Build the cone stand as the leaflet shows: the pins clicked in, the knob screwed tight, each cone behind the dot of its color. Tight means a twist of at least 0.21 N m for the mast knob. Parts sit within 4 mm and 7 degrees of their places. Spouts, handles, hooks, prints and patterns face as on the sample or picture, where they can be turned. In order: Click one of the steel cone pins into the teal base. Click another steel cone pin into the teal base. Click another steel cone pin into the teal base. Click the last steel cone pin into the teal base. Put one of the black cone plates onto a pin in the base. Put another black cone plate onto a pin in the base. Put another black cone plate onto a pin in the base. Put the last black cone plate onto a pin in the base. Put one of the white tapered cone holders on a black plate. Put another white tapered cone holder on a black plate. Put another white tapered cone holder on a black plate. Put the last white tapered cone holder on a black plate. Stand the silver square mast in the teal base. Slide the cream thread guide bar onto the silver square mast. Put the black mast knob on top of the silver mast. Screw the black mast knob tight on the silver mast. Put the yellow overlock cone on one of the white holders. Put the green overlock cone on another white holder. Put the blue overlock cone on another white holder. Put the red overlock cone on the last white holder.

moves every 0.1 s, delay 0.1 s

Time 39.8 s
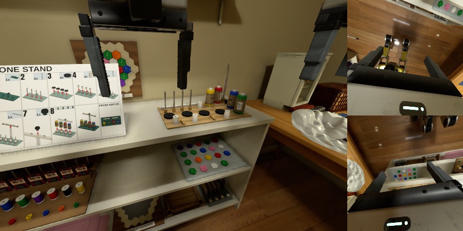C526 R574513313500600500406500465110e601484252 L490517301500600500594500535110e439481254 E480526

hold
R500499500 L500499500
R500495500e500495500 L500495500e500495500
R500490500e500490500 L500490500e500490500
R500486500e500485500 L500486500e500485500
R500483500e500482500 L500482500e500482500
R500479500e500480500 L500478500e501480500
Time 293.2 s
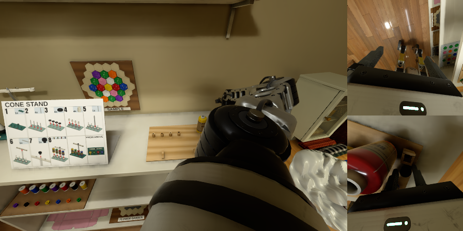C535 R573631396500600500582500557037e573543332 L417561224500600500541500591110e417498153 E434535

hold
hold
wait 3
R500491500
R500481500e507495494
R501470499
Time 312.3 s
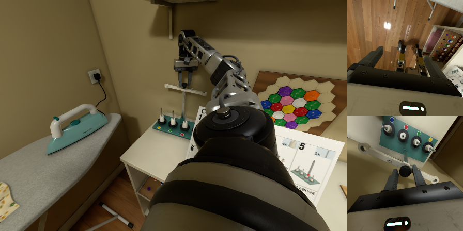C535 R515570413500600500402500480037e543536350 L417561224500600500541500591110e417498153 E434535

hold
hold
hold
R500500500500503500500
R500500500500515500500
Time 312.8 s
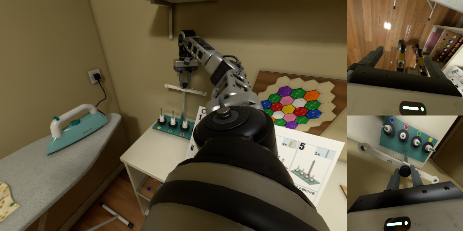C535 R515570413500600500402500480028e543536350 L417561224500600500541500591110e417498153 E434535

R500500500500530500500
R500500500500541500500
R500500500500547500500
R500500500500550500500
R500500500500551500500
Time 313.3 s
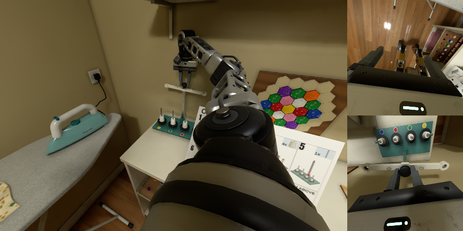C535 R515570413500600500408500538028e543537350 L417561224500600500541500591110e417498153 E434535

R500500500500551500500
R500500500500551500500
R501500500500551500500
R501500500500551500500
R500500500500551500500
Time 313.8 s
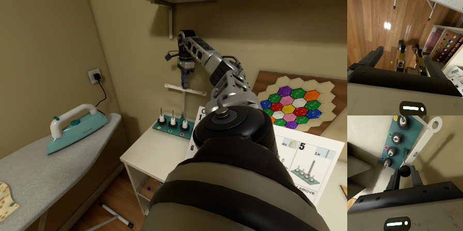C535 R515571413500600500489500599028e543537350 L417561224500600500541500591110e417498153 E434535

R500500500500550500500
R500500499500542500500
R500500499500532500510
R500500500500518500509
R500500500500506500500
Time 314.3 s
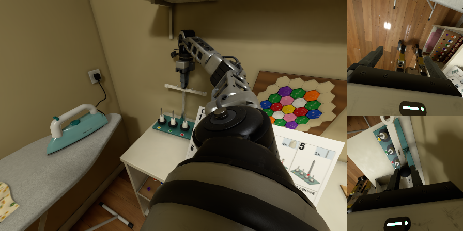C535 R515571413500600500559500581038e543537350 L417561224500600500541500591110e417498153 E434535

hold
R500500500500497500500
R500500500500485500500
R500500500500471500500
R500500500500459500500
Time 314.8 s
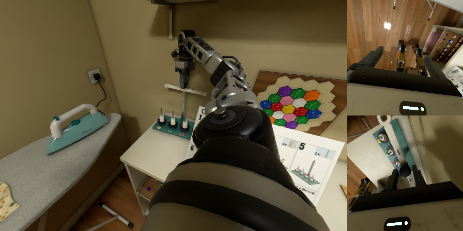C535 R515571413500600500550500587037e543537350 L417561224500600500541500591110e417498153 E434535

R500500500500452500500
R500500500500450500500
R500500500500449500500
R500500500500449500500
R500500500500449500500
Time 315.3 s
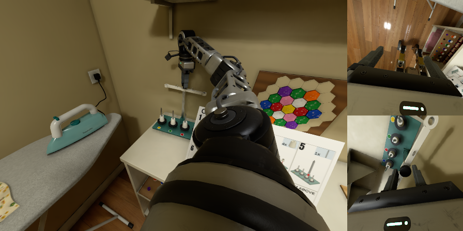C535 R515571413500600500461500592037e543537350 L417561224500600500541500591110e417498153 E434535

R500500500500449500500
R500500500500449500500
R500500500500449500500
R500500500500451500500
R500500500500458499500
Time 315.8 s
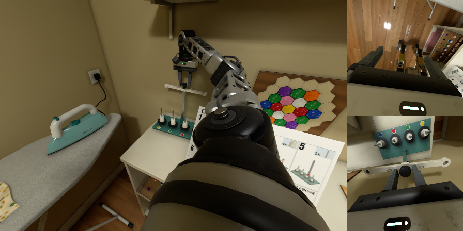C535 R515571413499600500402499519037e543537350 L417561224500600500541500591110e417498153 E434535

R500500500500468499500
R500500500500482500500
hold
hold
hold
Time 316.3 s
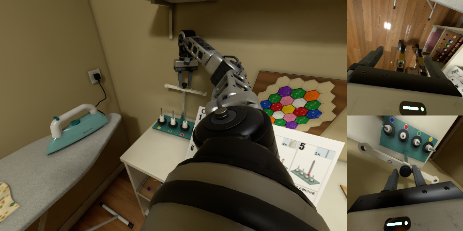C535 R515571413500600501402500480037e543537350 L417561224500600500541500591110e417498153 E434535

R500500500500500500463
hold
hold
hold
R500500500499508500500
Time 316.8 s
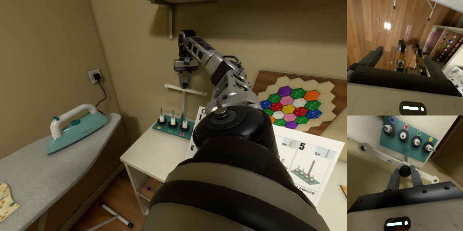C535 R515571413500600501402500480028e543537350 L417561224500600500541500591110e417498153 E434535

R500500500499522500500
R500500500500536500500
R500500500500545500500
R500500500500549500500
R500500500500551500500
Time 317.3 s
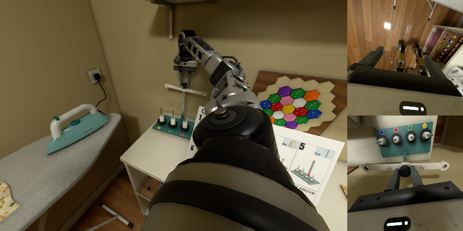C535 R515571413500600500412500547028e543537350 L417561224500600500541500591110e417498153 E434535

R500500500500551500500
R500500500500551500500
R500500500500551500500
R500500500500551500500
R500500500500551500500
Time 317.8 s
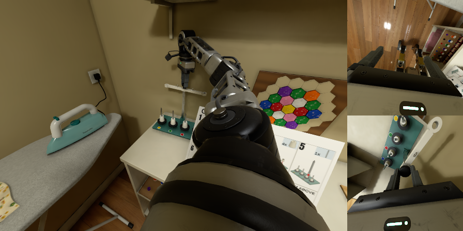C535 R515571413500600500489500599028e543537350 L417561224500600500541500591110e417498153 E434535

R500500500500551500500
R500500500500546500500
R500500500500538500500
R500500500500525500510
R500500500500511500500
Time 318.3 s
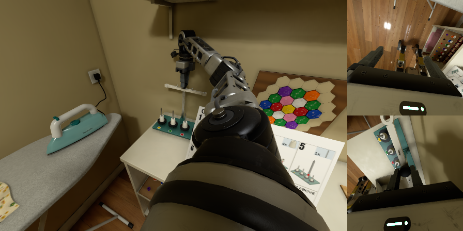C535 R515571413499600500561500579039e543537350 L417561224500600500541500591110e417498153 E434535

hold
hold
R500501500500492499500
R500501500500477499500
R500500500500464500500
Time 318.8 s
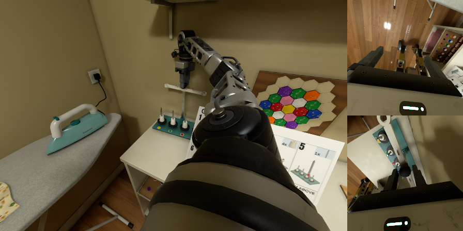C535 R515571413500600500550500587038e543537350 L417561224500600500541500591110e417498153 E434535

R500499500500455501500
R500499500500451500500
R500500500500449500500
R500501500500449500500
R501500500500449500500
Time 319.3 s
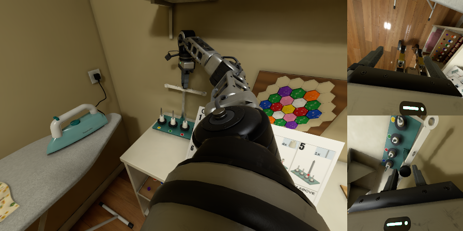C535 R515571413500600500461500592038e543537350 L417561224500600500541500591110e417498153 E434535

R500500500500449500500
R500500500500449500500
R500500500500449500500
R500500500500450500500
R500500500500454499500
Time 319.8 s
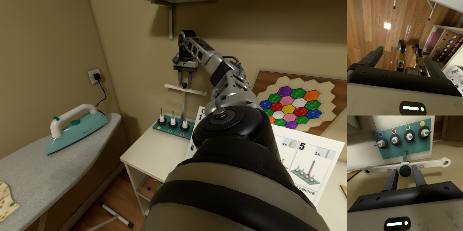C535 R515571413499600500402499519038e543537350 L417561224500600500541500591110e417498153 E434535

R500500500500462499500
R500500500500475500500
R500500500500489500500
hold
R500500500500500500500
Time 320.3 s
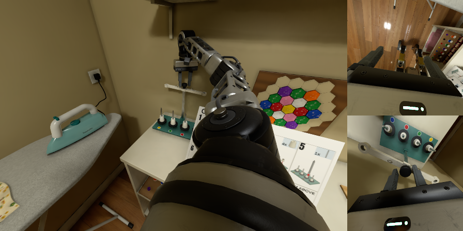C535 R515571413500600500402500479038e543537350 L417561224500600500541500591110e417498153 E434535

hold
R500500500500500500462
hold
hold
hold
R500500500500508500500
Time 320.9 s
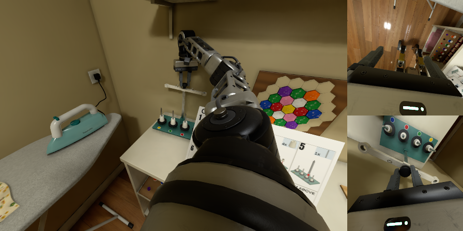C535 R515571413500600500402500479028e543537350 L417561224500600500541500591110e417498153 E434535

R500500500500523500500
R500500500500536500500
R500500500500545500500
R500500500500550500500
R500500500500551500500
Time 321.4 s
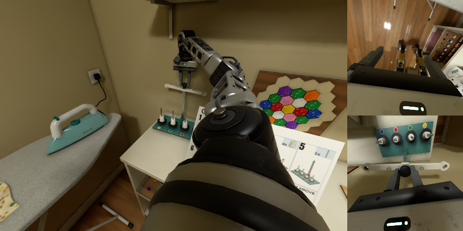C535 R515571413500600500412500547028e542537350 L417561224500600500541500591110e417498153 E434535

R500500500500551500500
R500500500500551500500
R500500500500551500500
R500500500501551500500
R500500499501551500500
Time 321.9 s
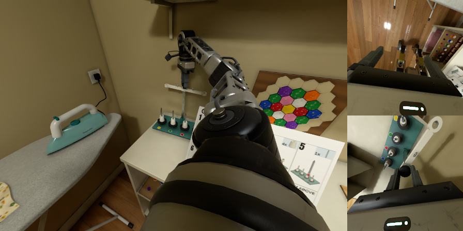C535 R515571413500600500480500598028e542538350 L417561224500600500541500591110e417498153 E434535

R500500500500551500500
R500500501500546500500
R500500500500538500500
R500500500500526500510
R500500500500512500509
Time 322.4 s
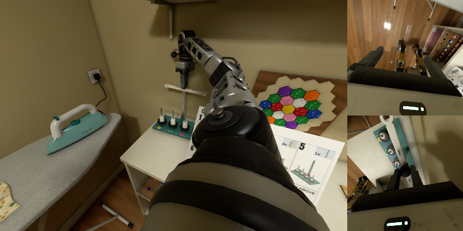C535 R515571413500600500562500579038e542538350 L417561224500600500541500591110e417498153 E434535

hold
hold
R501500500500491500500
R501500500500477500500
R500500500500464500500
